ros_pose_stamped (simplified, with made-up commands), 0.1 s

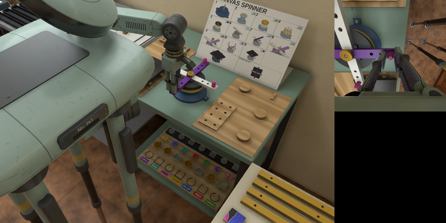R 484 -33 103, 0 0 -100, -100 1 0, 22. Base. Camera -212 -548 836, 55 44 -71, 61 -79 -1
pose: {position: {x: 0.4843, y: -0.0330, z: 0.1035}, orientation: {x: -0.705, y: 0.709, z: 0.000, w: 0.001}}
gripper: {position: 0.0217}
base: {forward: 0.0000, left: 0.0000, turn_left: 0.000}

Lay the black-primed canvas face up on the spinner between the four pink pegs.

pose: {position: {x: 0.4843, y: -0.0330, z: 0.1180}, orientation: {x: -0.705, y: 0.709, z: -0.001, w: 0.001}}
base: {forward: -0.0001, left: 0.0001, turn_left: 0.000}
